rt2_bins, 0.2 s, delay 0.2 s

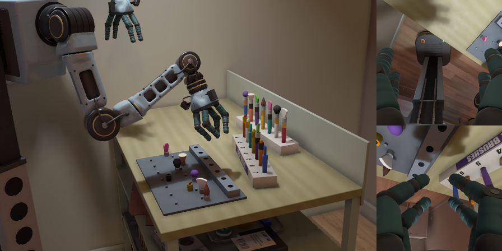R 327 -520 145, -1 -46 -89, 100 -5 1, 24, tips 18 -20 131, 19 20 131, -19 21 131, -19 -20 131. L 406 -70 390, 0 0 -100, 0 -100 0, 112, tips 19 66 131, 19 -66 131, -19 -66 131, -19 66 131. Base. Camera -635 -1209 610, 72 60 -35, 62 -78 -5

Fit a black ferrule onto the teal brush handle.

0 104 149 114 134 131 170 199 128 128 128 128 128 128 128 128 128 128 128 128 128 128 128 128 128 128 0 128 128 128 128 128 128 128 128 128 128 128 128 128 128 128
